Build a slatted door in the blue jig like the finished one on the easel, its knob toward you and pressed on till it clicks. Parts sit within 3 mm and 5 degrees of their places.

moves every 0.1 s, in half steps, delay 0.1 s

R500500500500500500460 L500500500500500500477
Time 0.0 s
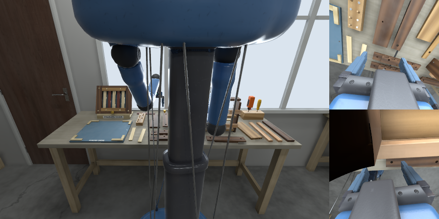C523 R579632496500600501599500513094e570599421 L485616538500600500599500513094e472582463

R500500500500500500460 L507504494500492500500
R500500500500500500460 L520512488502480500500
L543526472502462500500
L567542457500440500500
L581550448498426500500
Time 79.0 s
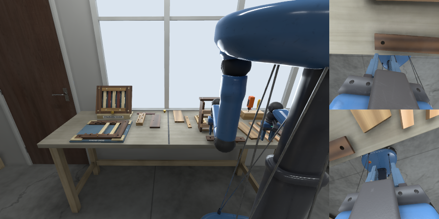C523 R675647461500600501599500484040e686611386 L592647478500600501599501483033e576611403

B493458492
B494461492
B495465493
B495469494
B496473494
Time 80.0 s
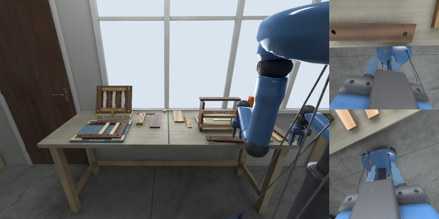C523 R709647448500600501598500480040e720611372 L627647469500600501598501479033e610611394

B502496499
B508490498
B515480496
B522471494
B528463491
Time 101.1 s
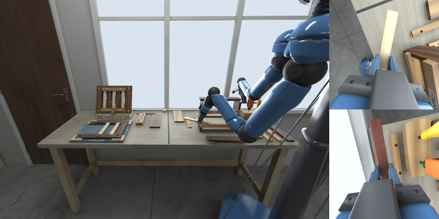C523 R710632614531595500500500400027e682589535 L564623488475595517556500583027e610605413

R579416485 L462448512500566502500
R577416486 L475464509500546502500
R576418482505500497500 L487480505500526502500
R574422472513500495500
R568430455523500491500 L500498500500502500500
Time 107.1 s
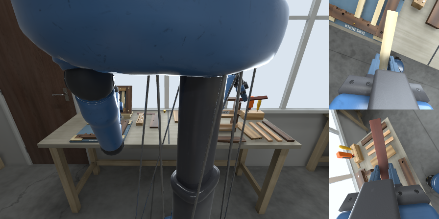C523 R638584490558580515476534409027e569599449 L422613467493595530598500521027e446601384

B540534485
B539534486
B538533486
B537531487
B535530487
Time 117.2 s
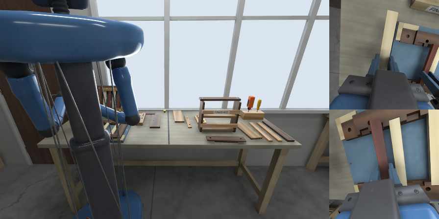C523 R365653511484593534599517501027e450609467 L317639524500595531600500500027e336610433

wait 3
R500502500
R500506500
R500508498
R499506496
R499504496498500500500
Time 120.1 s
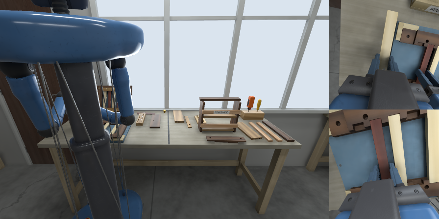C523 R365656511500595531600500500033e441611471 L317639524500595531600500500027e336610433

R518454519498494500500 L527504490
R541460538496488501500 L551508481
R564474558496482499500 L574514474
R578488569496478499500 L587518469
R584496576496474499500 L593518466
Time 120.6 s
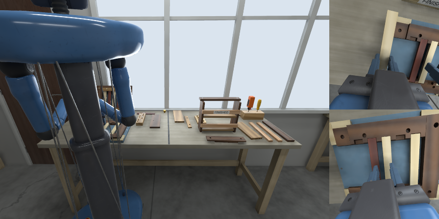C523 R375647521497596528599500511033e444610467 L330641520500595531600501500027e338611427

R585498580498474498500 L591518466
R585500580498474498500 L586518469500500498500
R585500580498474498500 L564514476
R585498582497474497500 L544510485
R587500582497474495500 L523504493
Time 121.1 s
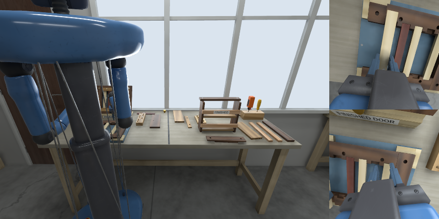C523 R398647543491597522594501535033e439610460 L352646512500595531600500500027e340612418

R587500582495474497500
R587498582495474497500 L500500500
R587498582497474497500
R585498582497470495500
R583498582494462493500
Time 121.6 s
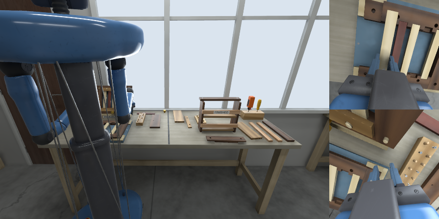C523 R421646565488598516582500558033e431612477 L354646512500595531600500500027e340612417

R582498585492452491500
R578496588494446489500
R578496590494440489500
R578496590495438487500
R578496588497440486500
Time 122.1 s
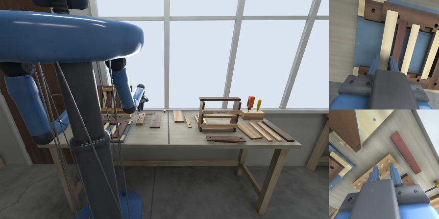C523 R443646589491600504544500590033e436605506 L354646512500595531600500500027e340612417

R573496585497444488500
R557504568498454490500
R541514547498468492500
R521518524501482494500
R506514509
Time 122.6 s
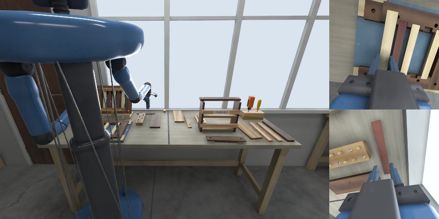C523 R458648607499600500504501600033e443592528 L354646512500595531600500500027e340612417

R498510500
hold
hold
hold
R500510498500500500510
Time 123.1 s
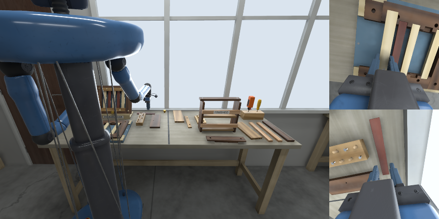C523 R459649607500600500503500600033e443592529 L354646512500595531600500500027e340612417

R499524496
R499536496500502500500
R499544496
R500544498
R500538498
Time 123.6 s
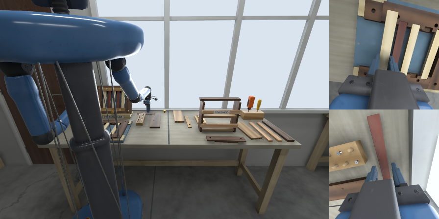C523 R458658606500600500504500600043e442592528 L354646512500595531600500500027e340612417

R500526500
R500516500
hold
hold
hold
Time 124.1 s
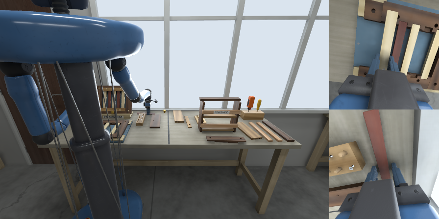C523 R458663606500600500504500600043e443592529 L354646512500595531600500500027e340612417

hold
R500500500498500500460
R500500500498500500460
R500500500500500500460
hold
R500498500500500500471
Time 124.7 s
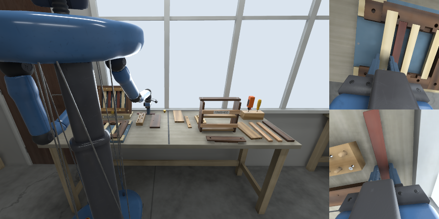C523 R458664606500600500504500600027e443591529 L354646512500595531600500500027e340612417

hold
R500496500
R500490498 L500502500502500491500
R500478498 L500506500504500481500
R500452498500502500500 L500518500503500477500
R496430493500506500500 L498528500504500479500
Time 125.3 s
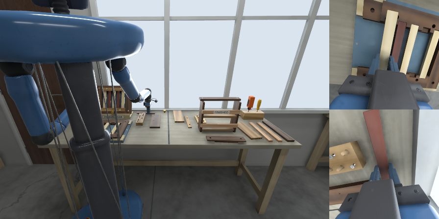C523 R458661606500600500504500600027e443592529 L354647512507594532600493500027e340612416

R490432471500522500500 L498526500501500487500
R485448448500542502500 L500520498
R477472423498562502500
R472490406498576500500
R468498398498582500500 L500498500
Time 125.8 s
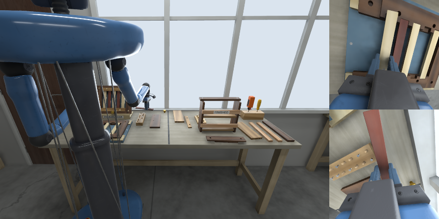C523 R455647596500600501533500594027e440599518 L353653512516593533599483500027e339612413

R466500399498584500500
R466502399498584500500
R468502398498582500500
R469502400500580502500
R470502408500576502500
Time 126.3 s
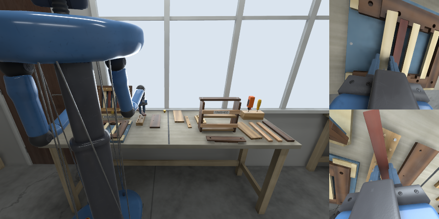C523 R447646569500600500590500544027e434609493 L353653512516593533599483500027e339612413

R479500431500558500500
R487500458500536500500
R494502481500516500500
hold
R500500500
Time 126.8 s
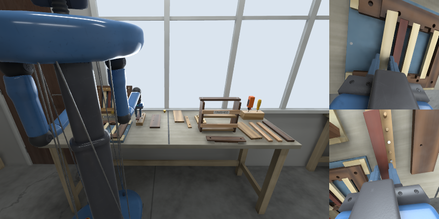C523 R442646553500600502600500501027e432612476 L353653512516593533599483500027e339612413

hold
hold
hold
hold
hold
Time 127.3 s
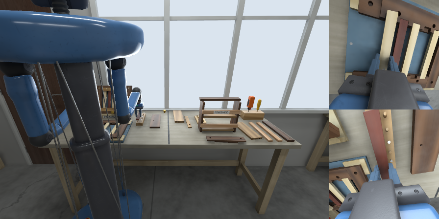C523 R442646553500600501600500500027e432612476 L353653512516593533599483500027e339612413

hold
L498502498
L498506498502500498500
L500508498
L499506496
L502504498498500500500
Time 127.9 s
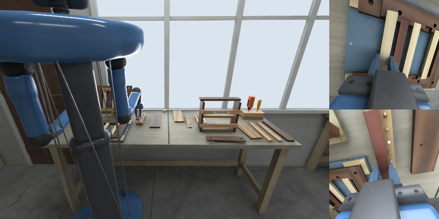C523 R442646553500600501600500500027e432612476 L353654512517593534598482499027e339611413

L500504498496500501500
L498502500496500501500
L498502500
L498504500499500506500
L498506500499500516500
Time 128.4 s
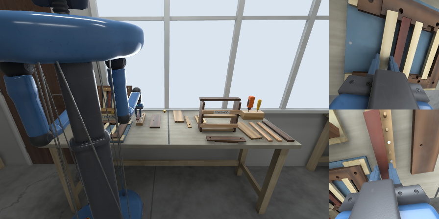C523 R442646553500600501600500500027e432612476 L353655511516593532599483500027e339612414

L500508500500500520500
L500510500500500520500
L500508500499500516500
L500504500500500508500
hold
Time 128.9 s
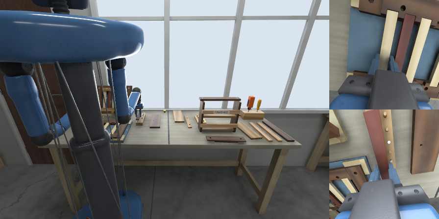C523 R442646553500600501600500500027e432612476 L353657511500595531600500500027e339612415

hold
L500500500500500500510
L500500500500500500506
hold
hold
R496494501502506502500 L500496500
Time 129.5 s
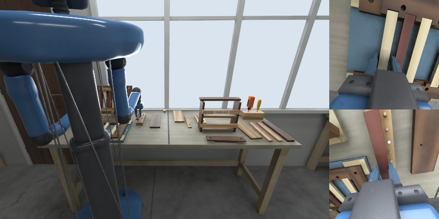C523 R442646553500600501600500500027e432612476 L353657511500595531600500500037e339612415

R489482506506516501500 L500488500
R476464513513532501500 L496476499498500500500
R459438521522554506500 L483460497492500500500
R444422524527568513500 L464456495482500500500
R435422522527568519500 L437470491467500501500
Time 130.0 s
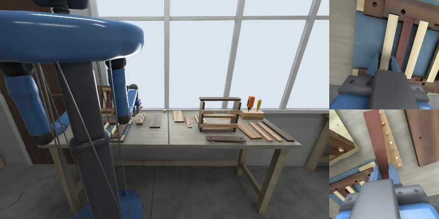C523 R435636556499599514595505469027e431612476 L351651511500596527600500500033e340612417

R426438510520552518500 L427484491461500500500
R417468485509522514500 L439494493467500501500
R410498460500496510500 L460498494478500501500
R409520440493476506500
R414532424488464501500 L498498498496500501500
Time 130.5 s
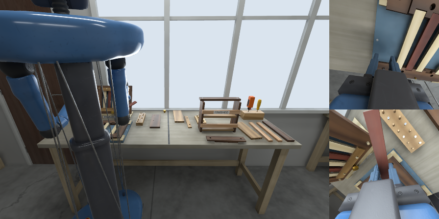C523 R413627552492596525583520448027e432612472 L336647509501600501600499500033e339610431

R428542411482460500500 L500500498
R438548403480460500500
R446550399482460500500 L500500500
R448552401486460501500
R451554406493460504500
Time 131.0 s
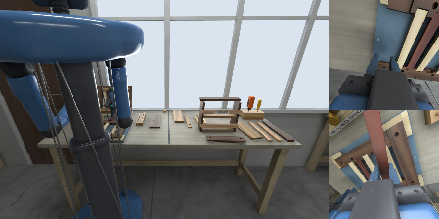C523 R395638527487599507597514478027e438610460 L336647509501600500600499500033e339610432

R460554419497466507500
R473554442499476506500
R485548466501486504500
R493534487
R500520498
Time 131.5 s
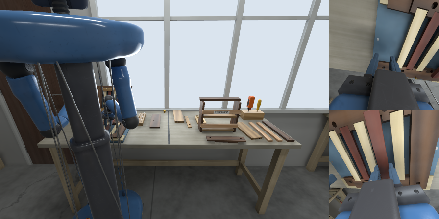C523 R387651511483598503598517500027e450607452 L336647509500600500600500500033e339610432

R500508500
hold
hold
hold
hold
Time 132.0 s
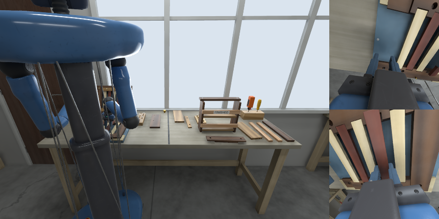C523 R387653511482598502598518500027e451607452 L336647509501600500600499500033e339610432

R500502500 L500500500500500500538
R500506500
R500510498
R499508496
R501506496
R502504498498500500500
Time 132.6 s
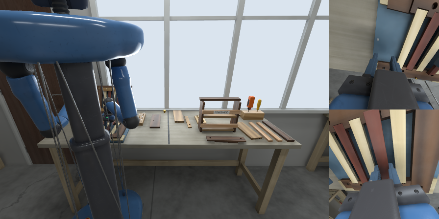C523 R387655511483598502598517500027e451607452 L336648509501600500600499500044e339610432

hold
R500502500498500498500
R500502500
R500504502498500490500
R500506502498500482500
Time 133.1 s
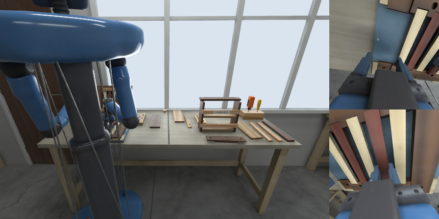C523 R387656511483599501599517500027e451607452 L336648509501600500600499500071e339610432

R500508500500500480500
R500508500500500480500
R500506500499500486500
hold
hold
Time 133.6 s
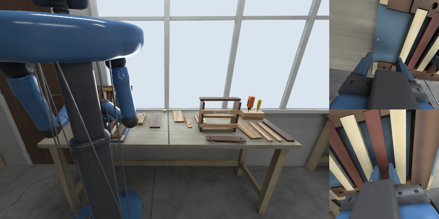C523 R387658511500600500600500500027e448609459 L336648509501600500600499500071e339610432

R500500498500500500510
R500500498500500500506
R500498500
hold
hold
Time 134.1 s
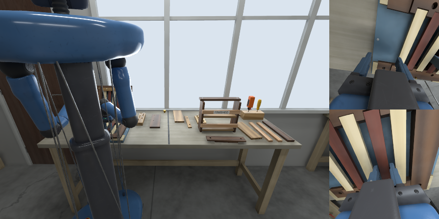C523 R387658511500600500600500500037e447609459 L336648509501600500600499500071e339610432

R500494500 L492498491500508500500
R500486500 L479498478500518500500
R505470505 L455498454502538502500
R515452513 L434498432502558502500
R533454530 L421498417502568502500
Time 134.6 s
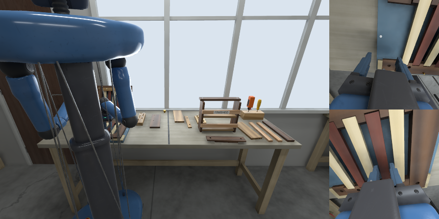C523 R388655512500600500600500500033e447609459 L331647504500600500599500485071e339611427

R554468550 L416498412500574502500
R571484567 L418498413500574502500
R581494575 L421498417498572502500
R582498577 L437500434498558502500
R579498573 L456500456498538502500
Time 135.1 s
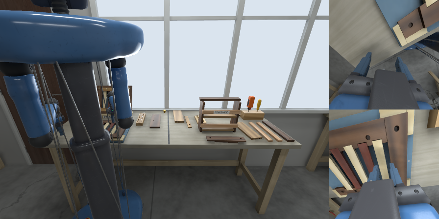C523 R403647526499600500600501500033e439610458 L309647480500600502568501426071e342611411

R564500558502500500500 L477500476498520502500
R543500540 L490498492
R523500522503500497500
hold
R502500500
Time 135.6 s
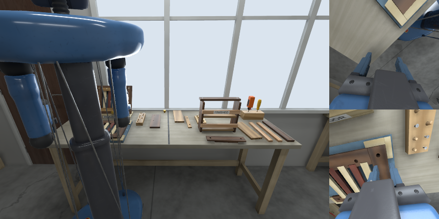C523 R417647539499600501600501500033e433611464 L303647474500600501553501415071e345611409

hold
hold
B497502500
B489506500
R500498498 B480512500
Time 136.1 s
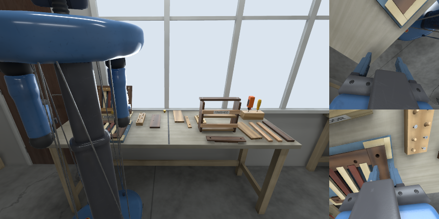C523 R417647539500600501600500500033e433611463 L303647474500600501553501415071e344611408

B471518500
B464522500
B458525500
B456527500
B456527500
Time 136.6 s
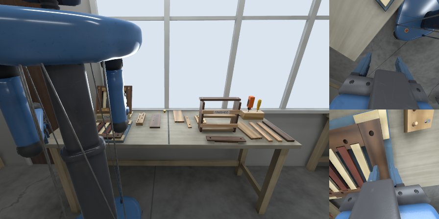C523 R417646520500600501600500500033e433611444 L304647454500600501553501415071e345611389

B459525500
B462523500
B468519500
B475515500
B484510500
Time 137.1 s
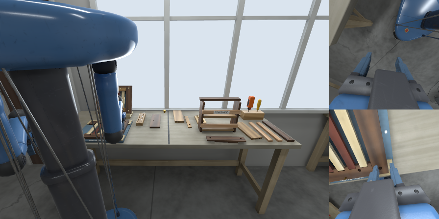C523 R418646496500600501600500500033e434611419 L304646430500600501553501415071e345611363

L501502506
B499499500
R500504508 B499496500
B497494499
B495493499
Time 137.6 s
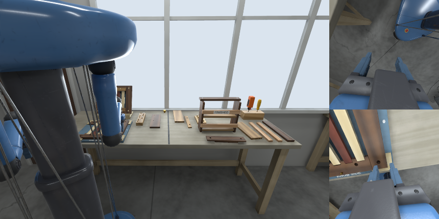C523 R418647490500600501600500500033e434611414 L304647424500600501553501415071e346611359

B493491499
B491488499
B490486498
B490484498
B489482497
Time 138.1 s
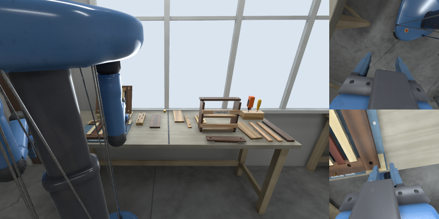C523 R426646489500600501600500499033e441611413 L312647424500600501553501415071e352611359

B487479497
B486477497
B485475497
B483474497
B482472497
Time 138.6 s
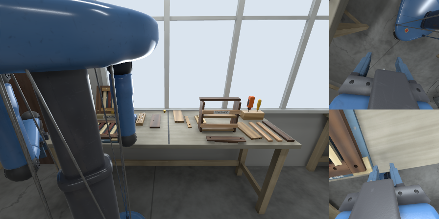C523 R441646489500600501600500498033e456611413 L326647425500600501552501414071e366611359

B481470496
B480468496
B479467496
B478466495
B477464495
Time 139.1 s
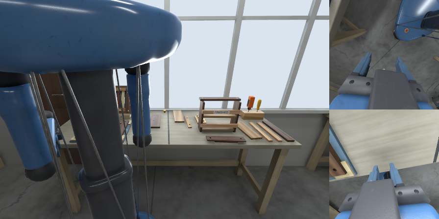C523 R460647488500600501600500497033e476611412 L344647426500600501551501414071e386611359

B476462495
B476461495
B475460495
B474459495
B474458495
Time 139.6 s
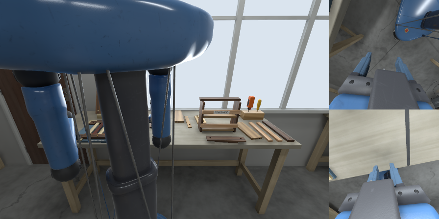C523 R489647486500600501600500495033e501611410 L372647427500600501549501413071e410611359

B473457494
B472456494
B472456494
B472455495
B471455494
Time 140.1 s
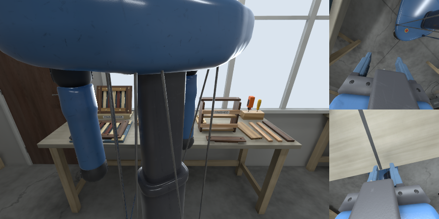C523 R519647484500600501600500493033e530611407 L402647427500600501547501412071e438611359

B471454494
B471454494
B471454494
B471454494
B471454494
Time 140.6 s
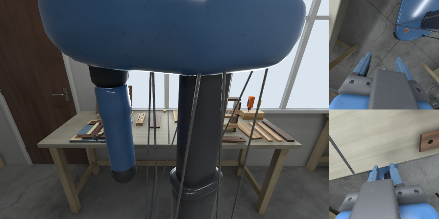C523 R552647481500600501600500490033e561611404 L433647426500600501545501411071e467611357

B471454494
B472455494
B472455495
B472456495
B472457494
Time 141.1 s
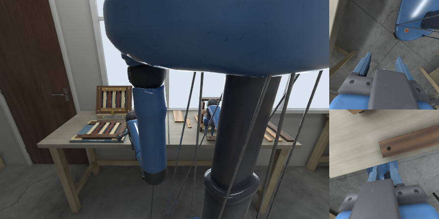C523 R584647477500600501599500488033e591611400 L463647425500600501543501410071e496611355

B473457494
B474458495
B474459495
B475460495
B476461495
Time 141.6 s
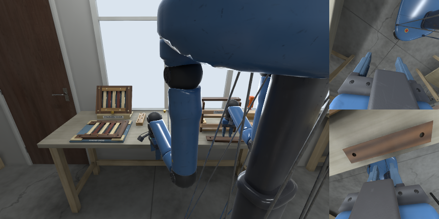C523 R613647472500600501599500486033e619611395 L492647423500600501541501409071e523611353

B477463495
B477465495
B478466496
B479467496
B480468496
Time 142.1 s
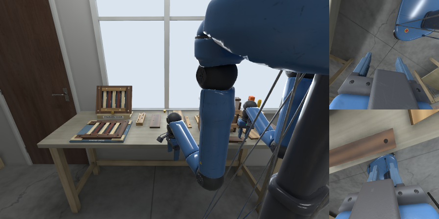C523 R639647468500600501599500484033e643611391 L517647421500600501539501408071e547611350

B482470496
B483472496
B484474497
B485476497
B486478497
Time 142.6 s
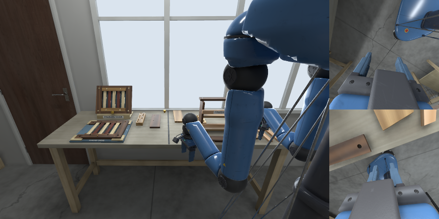C523 R659647465500600501599500483033e662611388 L537647419500600501538501407071e566611348

B487480497
B488482498
B490485498
B492487498
B493489498
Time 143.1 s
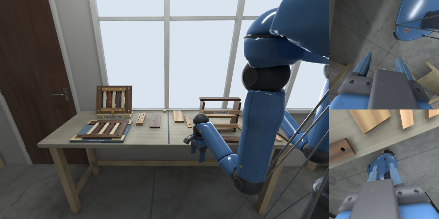C523 R672647462500600501598500482033e675611385 L549647418500600501537501407071e578611346

B494490499
B496493499
B497495500
hold
B501499500
